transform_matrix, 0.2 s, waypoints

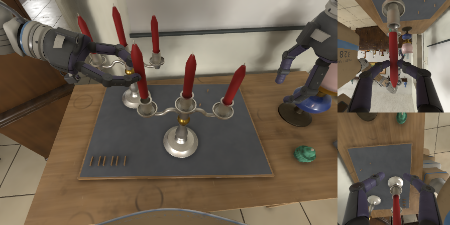R 345 -261 281, 0 0 -100, -99 11 0, 41, tips 0 -29 146, 0 29 147. L 350 64 325, -7 -94 -34, 100 -7 0, 14, tips 0 16 146, 0 -15 146. Base. Head -1 54. Camera 99 0 529, 59 -1 -81, -1 -100 0
right matrix: -0.114 -0.993 0.003 0.345 -0.993 0.114 0.001 -0.261 -0.001 -0.003 -1.000 0.281; gripper: 0.041; thumb: 0.000 -0.029 0.146; index: 0.000 0.029 0.147
left matrix: 0.020 0.998 -0.067 0.350 0.342 -0.070 -0.937 0.064 -0.940 -0.004 -0.342 0.325; gripper: 0.014; thumb: 0.000 0.016 0.146; index: 0.000 -0.015 0.146
base: 0.000 0.000 0.000
head: -0.012 0.937

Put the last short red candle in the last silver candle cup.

right matrix: -0.114 -0.993 0.004 0.345 -0.993 0.114 0.001 -0.261 -0.002 -0.004 -1.000 0.282; gripper: 0.042; index: 0.000 0.029 0.146
left matrix: 0.020 0.998 -0.067 0.351 0.342 -0.069 -0.937 0.064 -0.939 -0.004 -0.343 0.317; gripper: 0.000; thumb: 0.000 0.005 0.141; index: 0.000 0.001 0.140
